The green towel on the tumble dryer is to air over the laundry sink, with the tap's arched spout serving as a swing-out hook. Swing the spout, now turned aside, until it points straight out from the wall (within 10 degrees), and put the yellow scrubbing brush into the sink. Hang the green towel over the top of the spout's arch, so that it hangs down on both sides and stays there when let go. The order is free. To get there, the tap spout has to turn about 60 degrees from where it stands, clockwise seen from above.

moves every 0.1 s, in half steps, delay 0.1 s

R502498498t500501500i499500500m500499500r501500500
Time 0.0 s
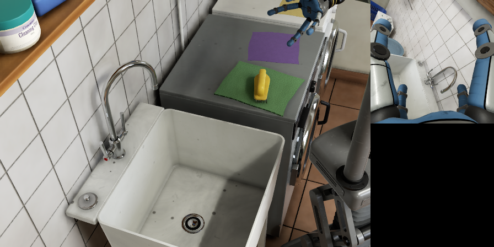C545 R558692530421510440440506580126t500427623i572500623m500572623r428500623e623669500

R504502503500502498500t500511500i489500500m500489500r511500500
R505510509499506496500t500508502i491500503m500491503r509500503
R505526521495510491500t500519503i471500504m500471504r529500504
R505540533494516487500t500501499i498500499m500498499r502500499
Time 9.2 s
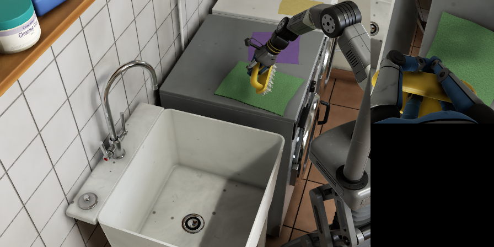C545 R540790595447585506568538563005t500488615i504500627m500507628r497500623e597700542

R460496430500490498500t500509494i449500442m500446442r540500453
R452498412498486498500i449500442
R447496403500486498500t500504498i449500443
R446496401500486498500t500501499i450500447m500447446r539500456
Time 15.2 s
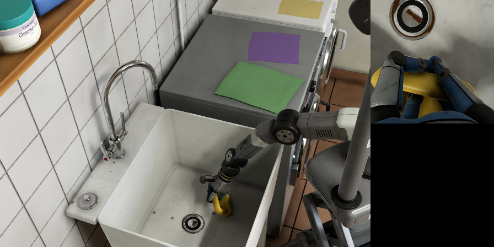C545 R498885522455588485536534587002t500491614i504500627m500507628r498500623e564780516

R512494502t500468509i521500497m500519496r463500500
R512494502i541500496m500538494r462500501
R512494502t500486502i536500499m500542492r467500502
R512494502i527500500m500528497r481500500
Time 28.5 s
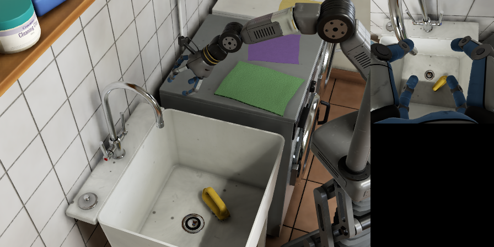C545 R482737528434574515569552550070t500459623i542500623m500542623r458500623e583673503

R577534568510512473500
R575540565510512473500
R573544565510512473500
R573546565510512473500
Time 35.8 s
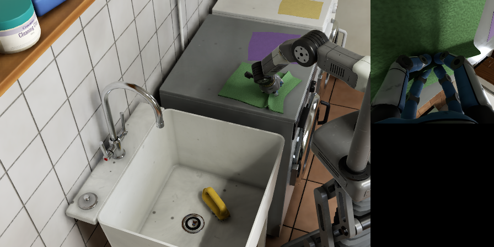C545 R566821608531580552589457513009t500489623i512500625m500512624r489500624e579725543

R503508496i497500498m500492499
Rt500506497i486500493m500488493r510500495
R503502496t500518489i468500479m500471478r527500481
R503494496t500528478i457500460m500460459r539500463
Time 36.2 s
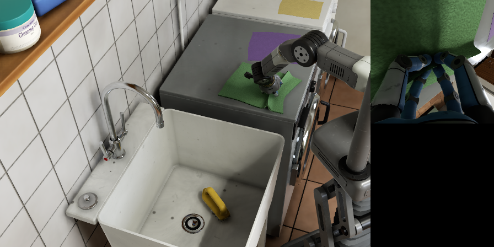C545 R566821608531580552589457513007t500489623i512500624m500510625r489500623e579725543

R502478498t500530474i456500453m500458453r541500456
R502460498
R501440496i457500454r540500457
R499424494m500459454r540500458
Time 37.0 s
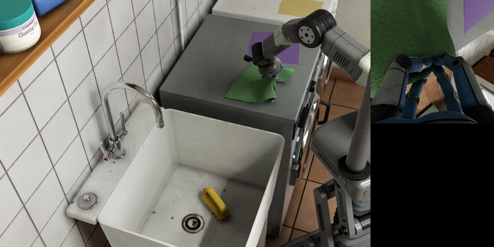C545 R563793605530580552590457513004t500491621i510500624m500508624r491500622e581701538

R494394483
R494396483
R494408483
R496424485
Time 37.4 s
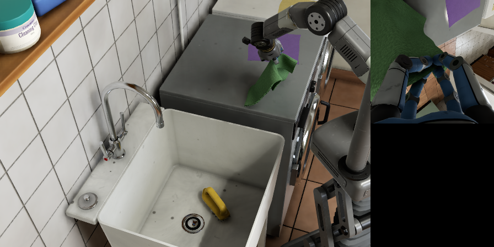C545 R562772602530580552590457513004t500491621i510500624m500508624r491500622e585688532

R497444490
R499462494
hold
R502492498
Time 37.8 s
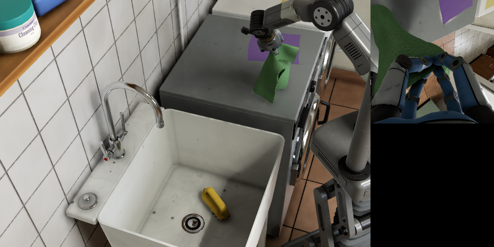C545 R561764600531580552589457513004t500491621i510500624m500508624r491500622e586684529

hold
hold
R504498499
hold
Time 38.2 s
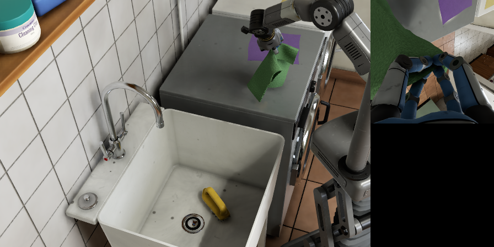C545 R561764600531580552589457513004t500491621i510500624m500508624r491500622e586683529

hold
hold
hold
hold
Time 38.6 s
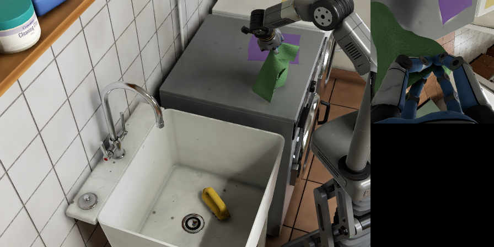C545 R561764600531580552589457513004t500491621i510500624m500508624r491500622e586683529

hold
hold
hold
hold
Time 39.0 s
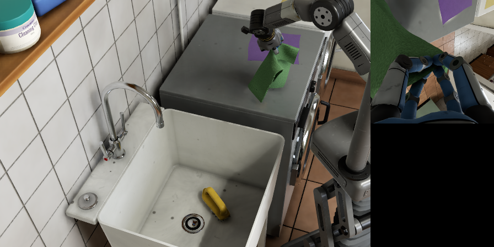C545 R561764600531580552589457513004t500491621i510500624m500508624r491500622e586683529

hold
hold
hold
hold
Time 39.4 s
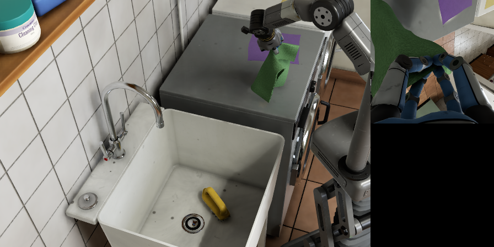C545 R561764600531580552589457513004t500491621i510500624m500508624r491500622e586683529

hold
hold
hold
hold
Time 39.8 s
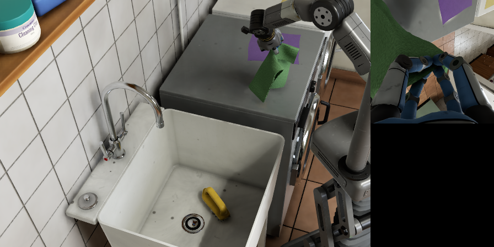C545 R561764600531580552589457513004t500491621i510500624m500508624r491500622e586683529

hold
hold
hold
hold
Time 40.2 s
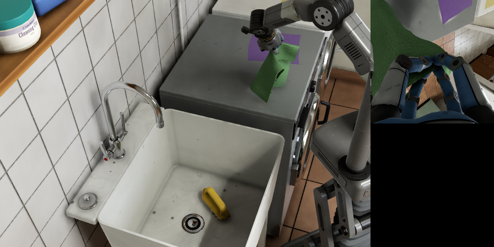C545 R561764600531580552589457513004t500491621i510500624m500508624r491500622e586683529

hold
hold
hold
hold
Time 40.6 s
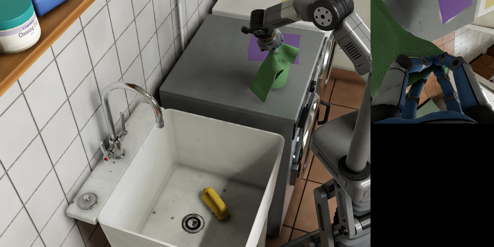C545 R561764600531580552589457513004t500491621i510500624m500508624r491500622e586683529

hold
hold
hold
hold
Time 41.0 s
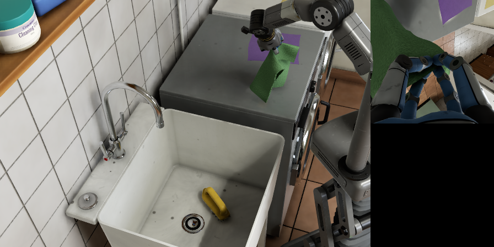C545 R561764600531580552589457513004t500491621i510500624m500508624r491500622e586683529

R495492491502496500500
R487484480502492500500
R475474462504486503500
R465464448508482503500
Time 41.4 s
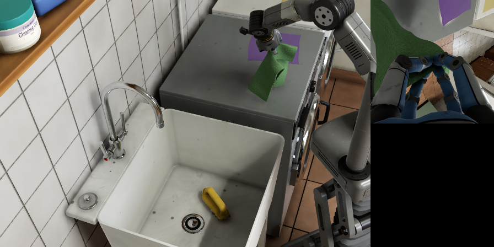C545 R558762597528579554589457516004t500491621i510500624m500508624r491500622e586682528

R455454435510476503500
R448448424509470505500
R445448419509468505500
R445448421509468505500t500528476
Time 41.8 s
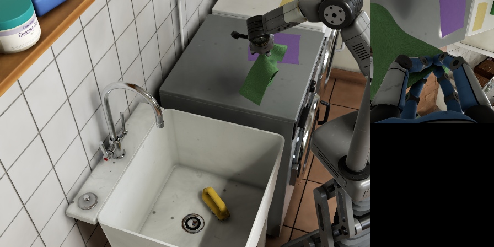C545 R547752583514576563586458530003t500491621i510500624m500508624r491500622e588674517

R447448422509468505500
R447448422511468506500
R447448422511468508500
R445448421509468507500
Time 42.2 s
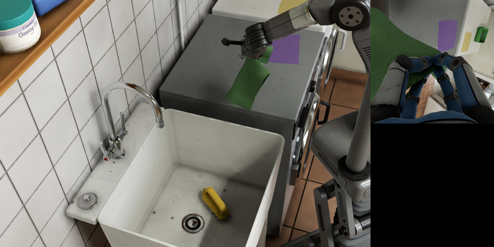C545 R534741566496571571578458547003t500491621i510500624m500508624r491500622e592667505

R445446421509468505500
R446448424511468506500
R444448423511468508500
R444448423511468506500
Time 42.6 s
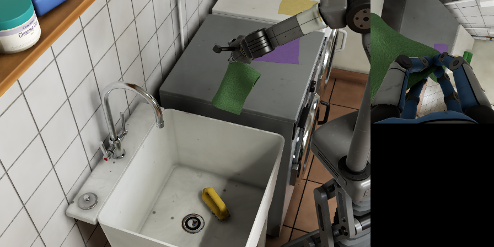C545 R522730549475564572567457561003t500491621i510500624m500508624r491500622e597664498

R444446423511466506500
R444446423509466505500
R444448423509468505500
R444448423509468505500
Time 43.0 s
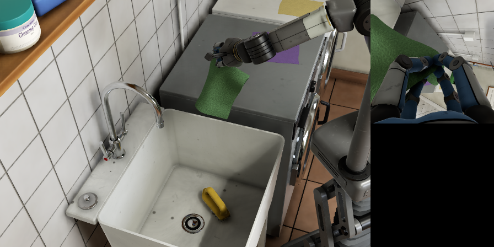C545 R508719532456558569553455572003t500492621i510500624m500508624r491500622e599663493

R444450423509466505500
R443452421508466503500
R443458421506466501500
R441464421506464501500
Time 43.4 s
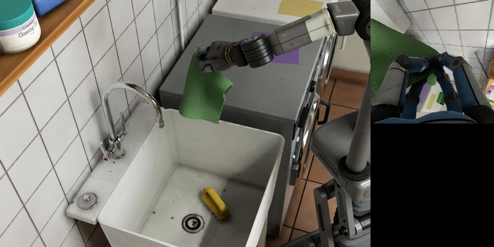C545 R494708513437552558533450580003t500492621i510500624m500508624r491500622e597664488

R441470421506462501500
R442474423506462501500
R443476431504464501500
R441480445504464501500
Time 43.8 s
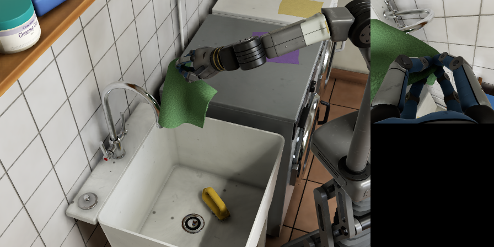C545 R480703496424550541511447584003t500492621i510500624m500508624r491500622e591667485

R434484466506464503500
R429488490507466505500
R423492513509472507500
R419494531510474512500
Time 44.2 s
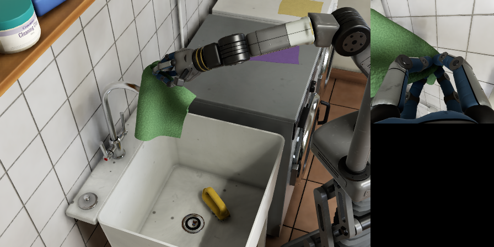C545 R467700492416547526494443582003t500492621i510500624m500508624r491500622e585671486

R420494539512476516500
R425494542512480518500
R439496544512486518500
R455496548510490518500
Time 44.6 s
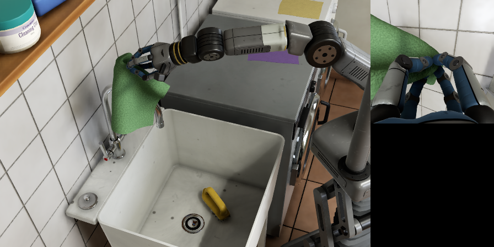C545 R448700501407535516488435575003t500492621i510500624m500508623r491500622e569686492

R474496553506494513500
R489496559503498507500
R503496563502502502500
R511498562
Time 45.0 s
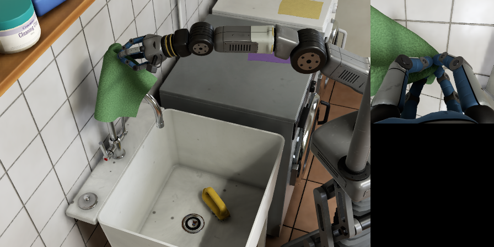C545 R444699514405529515491432573003t500492621i510500624m500508624r491500622e565692498

R514506559500506498500
R512512554501508496500
R512524544499508496500
R511534534499508494500
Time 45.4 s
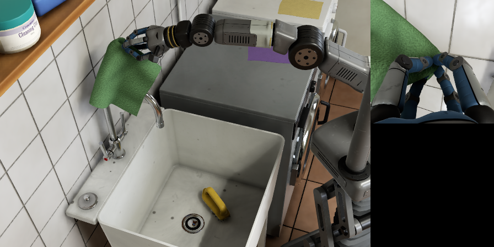C545 R445702524407531519493433574003t500492621i510500624m500508623r491500622e566693502

R508544525499508492500
R506552517497508490500
R502556512497508492500
R501554508499508494500
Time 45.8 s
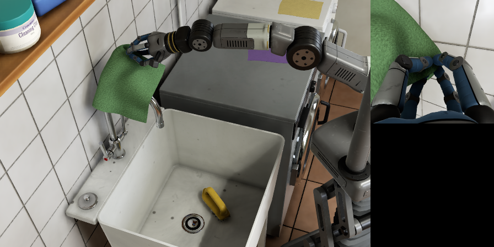C545 R446714530411538524493435575003t500492621i510500624m500508623r491500622e565696503

R501550506501506496500
R503546507501504496500
R503538507
R503530507500502498500
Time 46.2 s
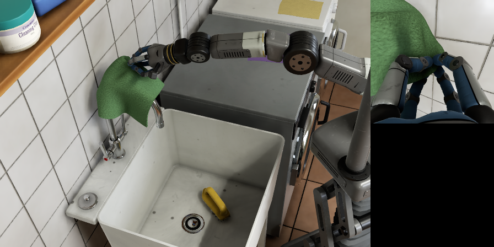C545 R445724532413540527493435576003t500492621i510500624m500508623r491500622e563698503

R503518505
R506512501500502500500
hold
R504498499500500500500
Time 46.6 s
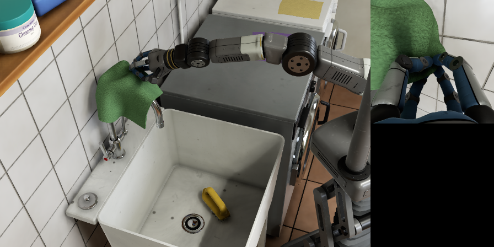C545 R445729533413541528494435576003t500492621i510500624m500508623r491500622e563700504

hold
hold
hold
hold
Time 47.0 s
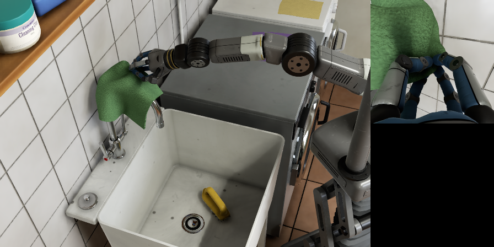C545 R445728533413541528494435576003t500492621i510500624m500508623r491500622e563700504

hold
hold
hold
hold
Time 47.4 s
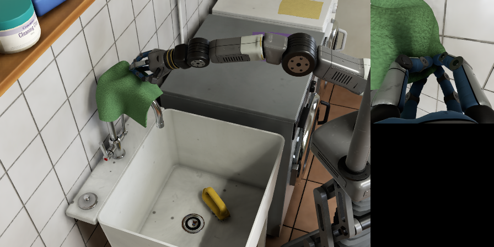C545 R445728533413541528494435576003t500492621i510500624m500508623r491500622e563700504

hold
hold
hold
hold
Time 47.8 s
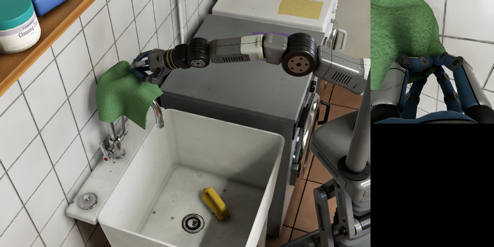C545 R445728533413541528494435576003t500492621i510500624m500508623r491500622e563700504

hold
hold
hold
hold
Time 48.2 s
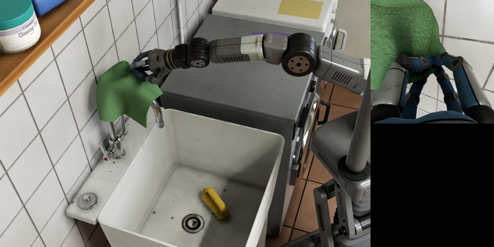C545 R445728533413541528494435576003t500492621i510500624m500508623r491500622e563700504

hold
hold
hold
hold
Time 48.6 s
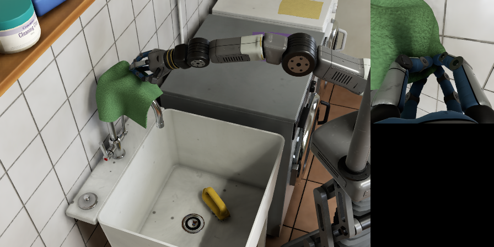C545 R445728533413541528494435576003t500492621i510500624m500508623r491500622e563700504

hold
hold
hold
hold
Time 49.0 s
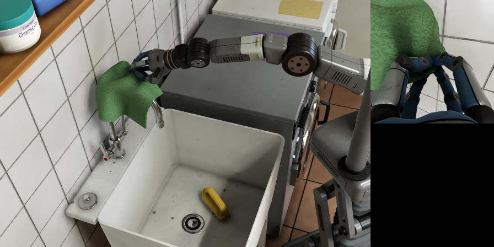C545 R445728533413541528494435576003t500492621i510500624m500508623r491500622e563700504

hold
R504494499i457500455m500460455r539500459
R504490499t500519485i466500469m500469469r530500472
R504488499t500497498i492500491m500495491r504500493
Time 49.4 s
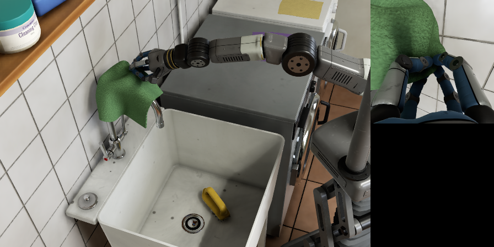C545 R445728533413541528494435576003t500492621i510500624m500508623r491500622e563700504

R504486499t500478502i519500499m500521499r479500500
R507482497t500474503i524500500m500527500r474500501
R508476497t500474503i527500501m500529501r473500502
R513466496500500502500t500489501i515500501m500516501r486500501
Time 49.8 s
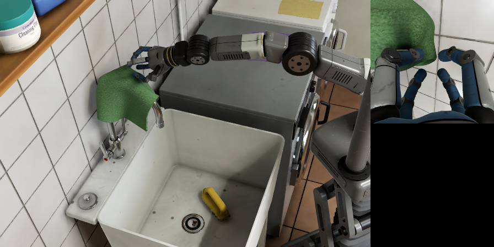C545 R446725533413541528494435576040t500471623i525500623m500525622r474500622e563700504

R519456495t500498500i505500500m500505500r496500500
R535452493502500502500m500499501
R552454489t500502500
R573460482498500498500
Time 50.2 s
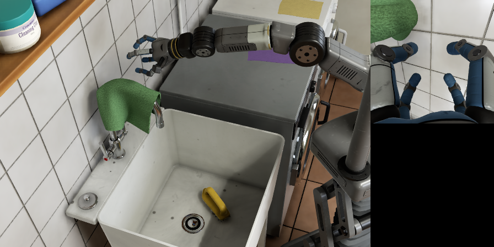C545 R452716531412539528495435576055t500465623i535500623m500534623r466500623e570687502

R590470479497500492500i499500500
R600478476496500485500
R605484475493500481500
R596488476493500479500
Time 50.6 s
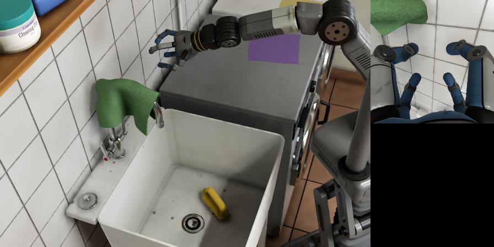C545 R469711528415546527490437577054t500466623i534500623m500534623r466500623e582673500

R582490479493500479500
R559492484494500483500
R540494490496500487500
R521496495
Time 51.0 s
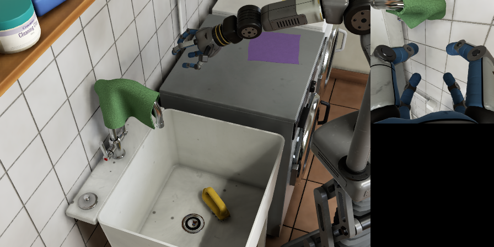C545 R485709524422558525482443580054t500466623i534500623m500534623r466500623e596664497

hold
hold
hold
hold
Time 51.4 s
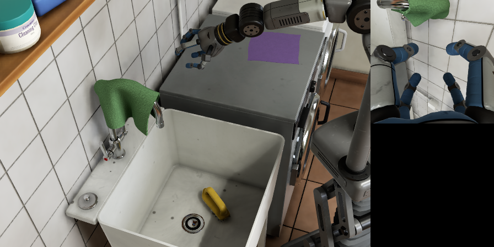C545 R486710523423559524482443580054t500466623i534500623m500534623r466500623e597664497

hold
R502498500
hold
hold
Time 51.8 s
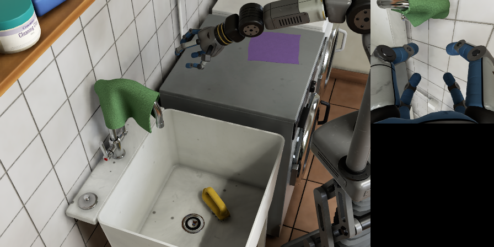C545 R486710524423559524482443580054t500466623i534500623m500534623r466500623e596664497

hold
hold
hold
hold
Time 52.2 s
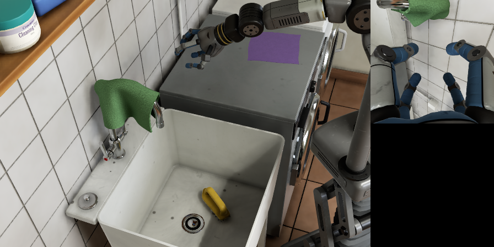C545 R486710524423559524482443580054t500466623i534500623m500534623r466500623e596664497

hold
hold
hold
hold
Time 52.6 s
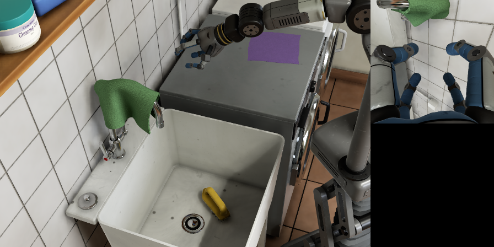C545 R486710524423559524482443580054t500466623i534500623m500534623r466500623e596664497

hold
hold
hold
hold
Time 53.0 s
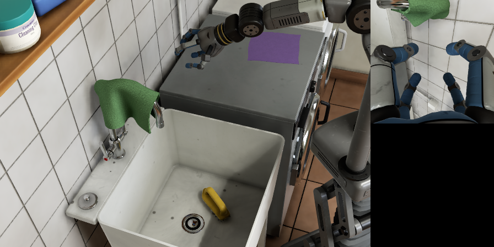C545 R486710524423559524482443580054t500466623i534500623m500534623r466500623e596664497

hold
hold
hold
hold
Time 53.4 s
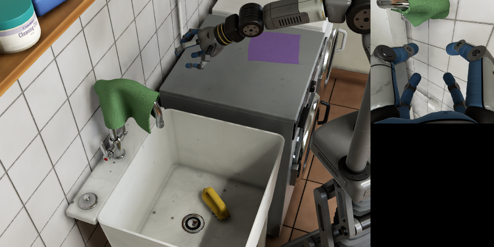C545 R486710524423559524482443580054t500466623i534500623m500534623r466500623e596664497

done
